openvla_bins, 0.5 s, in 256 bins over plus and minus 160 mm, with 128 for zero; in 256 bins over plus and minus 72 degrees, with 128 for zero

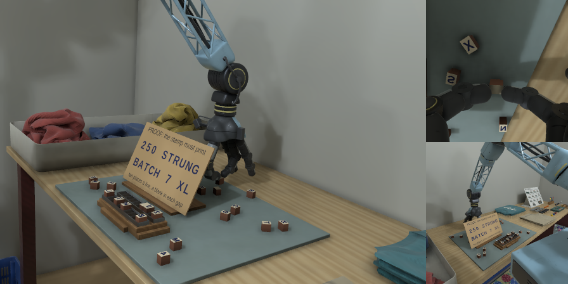R 20 98 1251, -7 97 24, 64 -15 76, 12, tips 0 -20 158, 30 104 171, 0 16 160, -30 109 169. Base. Camera 443, 8 -97 -25

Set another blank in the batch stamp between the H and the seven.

127 55 70 133 65 112 0 128 128 128 128 128 128 128 128 128 128 127 129 128 128 128
